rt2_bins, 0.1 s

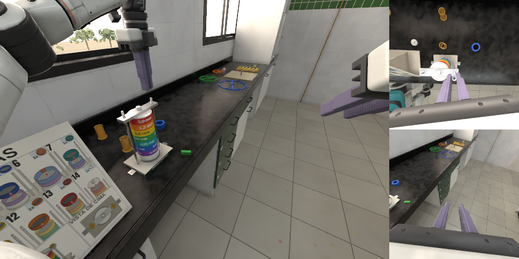R 511 -103 1227, 73 16 -67, 21 -98 0, 30. L 554 411 1191, 0 0 -100, 100 9 0, 14. Base. Head 25 34. Camera 150 38 1364, 75 35 -57, 43 -90 0

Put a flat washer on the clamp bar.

0 128 128 128 128 128 128 195 128 128 121 128 128 128 236 128 128 128 128 128
